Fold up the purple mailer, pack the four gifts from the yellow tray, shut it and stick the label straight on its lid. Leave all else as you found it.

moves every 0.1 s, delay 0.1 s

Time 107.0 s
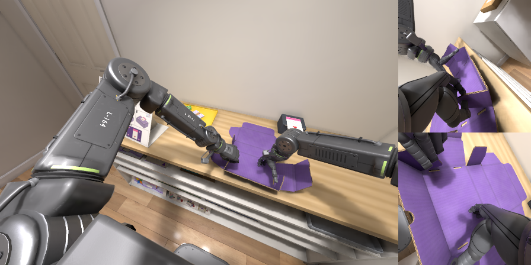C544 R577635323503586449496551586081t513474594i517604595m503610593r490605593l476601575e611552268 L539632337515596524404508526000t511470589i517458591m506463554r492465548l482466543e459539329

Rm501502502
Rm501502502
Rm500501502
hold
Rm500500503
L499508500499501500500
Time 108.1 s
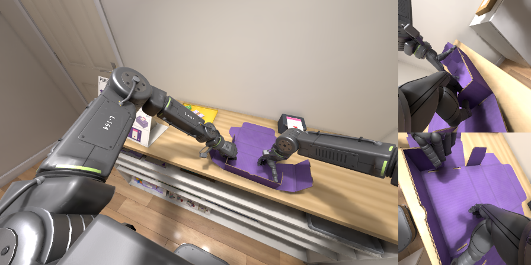C544 R577635323503586449496551586081t513474594i517604595m503608594r490605593l476601575e611552268 L539634342517596522407509536000t513470590i516459591m506462552r492465548l482465543e458544329

Rm501497505 L501506506
Rm501496505
hold
Rm501495506
hold
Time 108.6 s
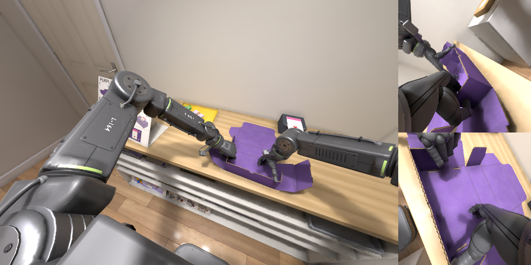C544 R577635323503586449496551586081t513474594i517604595m503607594r490605593l476601575e611552268 L538636344517596521408509537000t515470590i516459591m505461552r491464547l482465543e457546330

Rm500494506
R502514492495500500500 Lt499488494i502511492
R502517490501500500500m500493506
R502519488506500501500
R502520487509500501500
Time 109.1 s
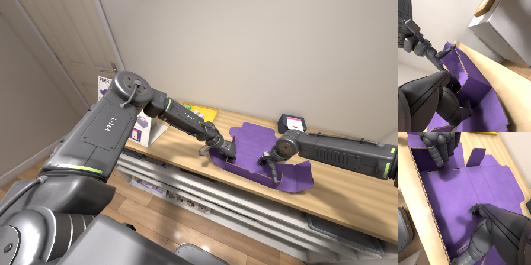C544 R577635323503588453496547588081t513474594i517604595m503606595r490605593l476601575e612552267 L539636344518596521408509537000t515470590i517459591m505461553r491464547l482465543e458546330

R502519487507500501500m501493506
R502518490503500501500m501492505
Rt497502501
Rm501491503
R502501502500500500500t497503502m501490504r500499501l500499501 L502499501
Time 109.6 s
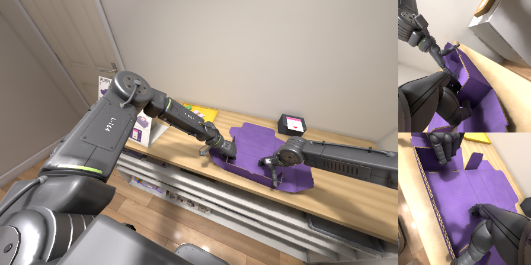C544 R577636322503592461496539592081t514473593i517604595m503606597r490605593l476601575e616552263 L539635344518596521408509537000t514470590i517458591m506461553r491464547l482465543e458546330

Rt497504502
Rm501491503
Rt497505502 Lt498488493i502512491
R501502498t497505503m500502498
Rt496506504m499507497
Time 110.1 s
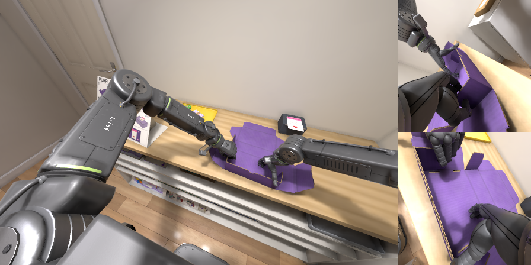C544 R576636322503592460496540592081t513472592i517604595m504596600r490604593l476600575e614551262 L538635343517596521408509537000t513470590i517458592m506462553r491464547l482465543e457545329

Rt497508505m499507497
Rt496507504
Rm500502499
R502504501498500500500
R501506502494500500500
